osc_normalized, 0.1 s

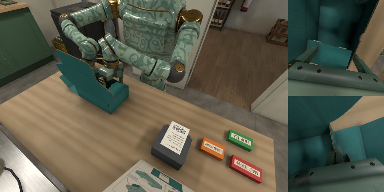R 530 -138 34, 42 -3 -91, -1 -100 3, 3. L 496 37 86, 12 0 -99, -99 1 -12, 110. Base. Camera 829 408 550, -58 -33 -74, -52 86 2

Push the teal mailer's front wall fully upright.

[0.000, 0.000, 0.000, 0.000, 0.000, 0.000, 1.00, 0.009, 0.011, -0.049, 0.009, 0.046, 0.002, -1.00, 0.000, 0.000, 0.000]
